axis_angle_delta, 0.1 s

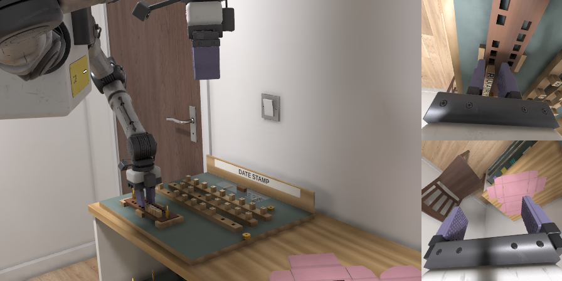R 365 -367 1401, 0 0 -100, 0 100 0, 94. L 187 330 907, 0 0 -100, 83 55 0, 24. Base. Camera 332 -1241 1513, 4 96 -26, 100 -5 -4

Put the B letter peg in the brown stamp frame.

right position: 0.0 0.0 0.0
left position: 2.7 -0.9 1.7
base: 0.0 0.0 0.0
